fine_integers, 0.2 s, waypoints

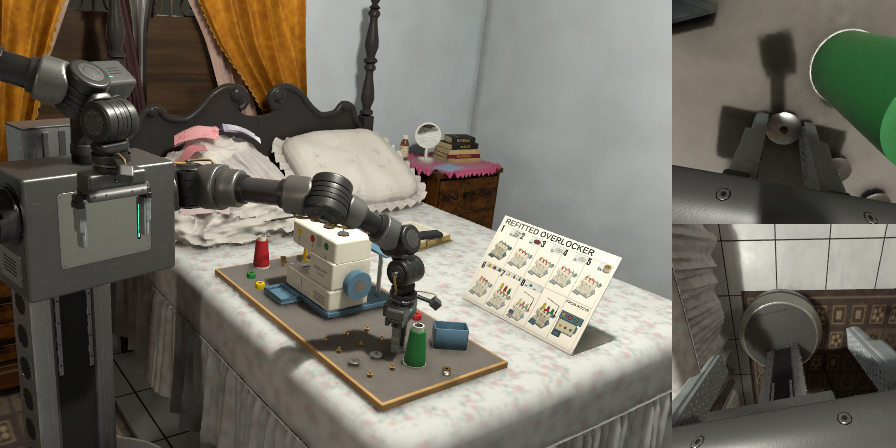R 371 -110 1119, 0 0 -100, 0 -100 0, 110. L 529 587 719, 0 0 -100, 31 -95 0, 30. Base. Camera 1430 -672 1529, -64 70 -30, 72 69 7
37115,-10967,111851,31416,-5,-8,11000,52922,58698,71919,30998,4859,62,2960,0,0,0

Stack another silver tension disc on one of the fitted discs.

37116,-10972,111850,31416,1,-10,11000,52907,58743,75995,30940,4816,-10,35,5,-3,8
